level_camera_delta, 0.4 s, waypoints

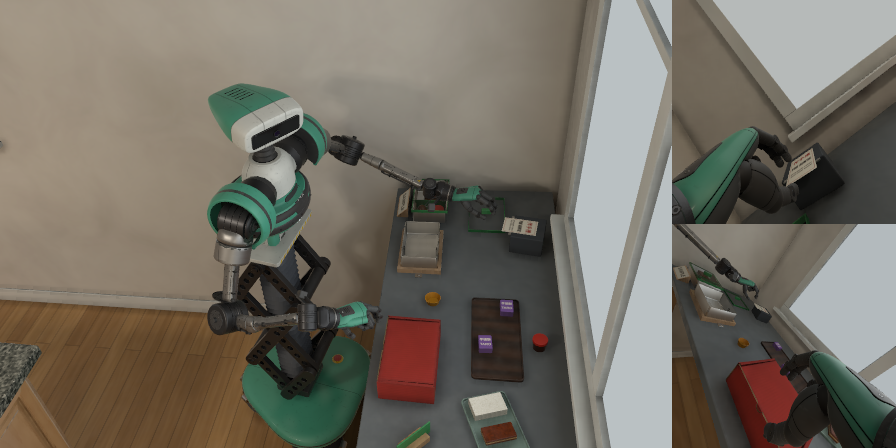R -57 1421 1246, 31 94 15, 84 -34 42, 69, tips 15 5 124, 24 89 125, 6 89 125, -10 40 66, -22 39 59. L 390 1489 1787, 67 70 -25, -66 71 25, 30, tips 15 -24 125, 23 -69 126, 6 -69 125, -10 -41 66, -21 -39 59. Base. Camera 1607, -6 64 77, 100 10 0

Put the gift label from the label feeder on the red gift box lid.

R500500499500500500501t500500500i500500500m500500500r500500500l500500499 L516522498500500500500t500500500i500500500m500500500r500500499l500500501
